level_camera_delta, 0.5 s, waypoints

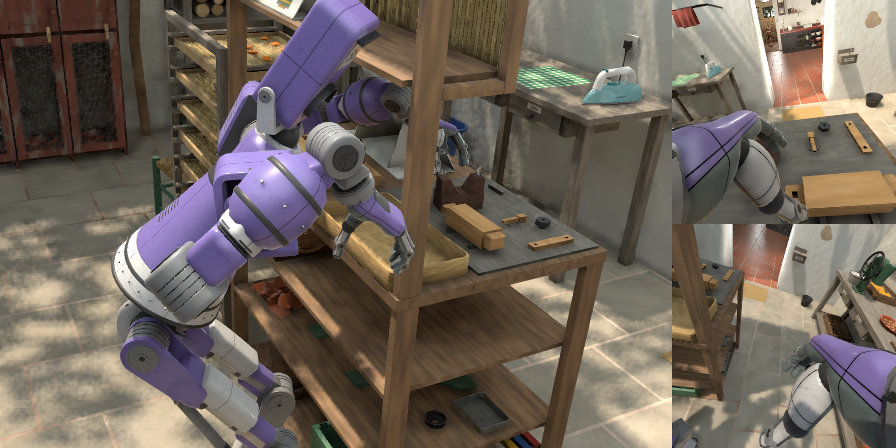R 79 605 1114, -19 97 17, 98 17 13, 80, tips 15 -1 124, 21 95 125, 4 94 125, -12 95 122. L 314 698 1761, 28 91 -30, -74 1 -67, 78, tips 15 0 124, 24 -93 125, 7 -93 125, -10 -40 67. Base. Camera 864, 2 44 90, 100 -5 0

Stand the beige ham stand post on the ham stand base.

R500500500500500500501t500500500i500500500m500500500r500500500 L555562420490531494501t500500500i500500500m500500500r500499500 B500500500
